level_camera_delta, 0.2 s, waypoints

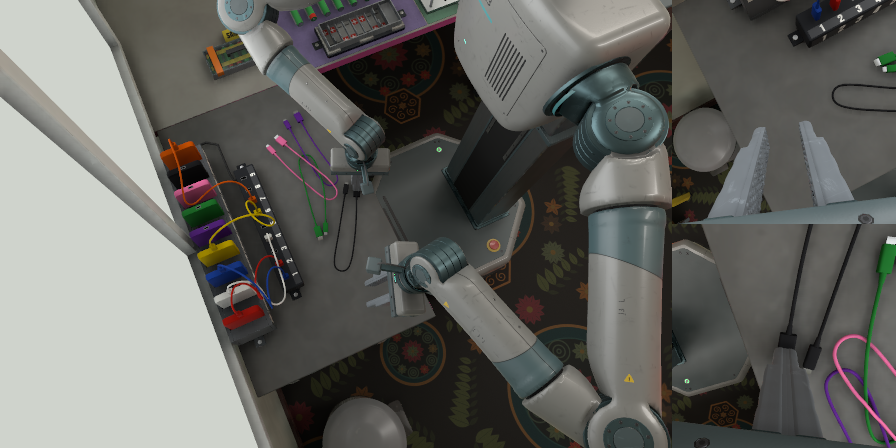R 52 1205 469, -1 100 0, -100 -1 1, 0. L 75 1056 175, -34 94 -2, -7 0 100, 31. Base. Camera 1226, 0 96 29, 100 0 0

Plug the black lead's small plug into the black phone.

R499490500500500500516 L500500500 B500500500
